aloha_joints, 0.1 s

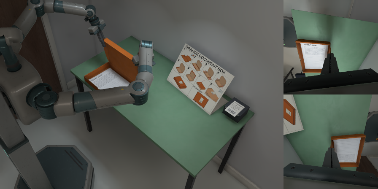R joints 90 38 -85 82 97 -78 -31, 728 -189 1003, 11 30 -95, -96 27 -3, 2. L joints 104 35 -111 81 113 -63 -35, 730 179 1002, 11 -30 -95, 96 26 3, 2. Torso joints 707. Base. Camera -210 -1143 2223, 48 48 -74, 71 -70 1
[1.819, 0.609, -1.929, 1.417, 1.965, -1.107, -0.610, 0.02, 1.567, 0.658, -1.485, 1.425, 1.695, -1.357, -0.545, 0.02, 0.707, 0.000, 0.000, 0.000]

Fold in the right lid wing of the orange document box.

[1.928, 0.643, -2.077, 1.649, 1.799, -0.906, -0.070, 0.00, 1.579, 0.728, -1.525, 1.649, 1.536, -1.253, -0.046, 0.00, 0.708, 0.000, 0.000, 0.000]
